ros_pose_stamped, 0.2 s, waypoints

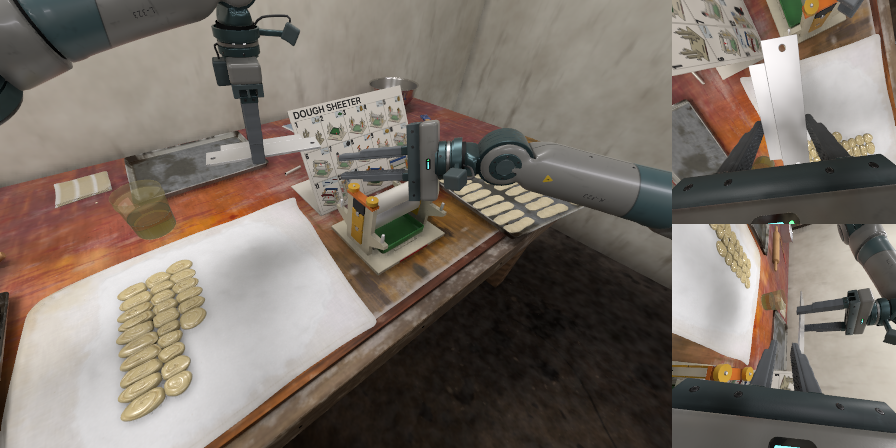R 599 -24 253, 33 91 -25, 34 13 93, 24. L 650 164 268, 4 6 -100, -94 -33 -6, 73. Base. Head 0 42. Camera 139 -1 517, 74 0 -67, 0 -100 0
right_pose: {position: {x: 0.5986, y: -0.0236, z: 0.2525}, orientation: {x: 0.245, y: 0.753, z: 0.611, w: 0.020}}
right_gripper: {position: 0.0242}
left_pose: {position: {x: 0.6497, y: 0.1640, z: 0.2684}, orientation: {x: -0.815, y: 0.579, z: 0.000, w: 0.037}}
left_gripper: {position: 0.0734}
base: {forward: 0.0000, left: 0.0000, turn_left: 0.000}
head: {pan: -0.001, tilt: 0.732}

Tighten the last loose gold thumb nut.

right_pose: {position: {x: 0.5969, y: 0.0642, z: 0.2617}, orientation: {x: 0.140, y: 0.708, z: 0.685, w: 0.099}}
left_pose: {position: {x: 0.6498, y: 0.1639, z: 0.2688}, orientation: {x: -0.815, y: 0.579, z: 0.000, w: 0.036}}
left_gripper: {position: 0.0635}
base: {forward: 0.0004, left: -0.0006, turn_left: -0.001}
head: {pan: -0.003, tilt: 0.732}
